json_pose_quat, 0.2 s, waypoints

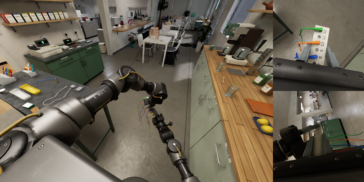R 615 102 53, 76 65 0, 1 -1 -100, 19. L 676 168 60, 46 35 -81, 61 -79 1, 40. Head 24 41. Camera 128 35 679, 69 31 -66, 41 -91 0
{"right": {"position": [0.615, 0.102, 0.053], "rotation": [0.641, -0.642, 0.294, -0.301], "gripper": 0.019}, "left": {"position": [0.676, 0.168, 0.060], "rotation": [0.094, -0.901, -0.308, -0.290], "gripper": 0.040}, "head": [0.420, 0.721]}

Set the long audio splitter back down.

{"right": {"position": [0.615, 0.102, 0.038], "rotation": [0.642, -0.640, 0.294, -0.302], "gripper": 0.000}, "left": {"position": [0.675, 0.167, 0.045], "rotation": [0.093, -0.903, -0.302, -0.292], "gripper": 0.030}, "head": [0.427, 0.716]}
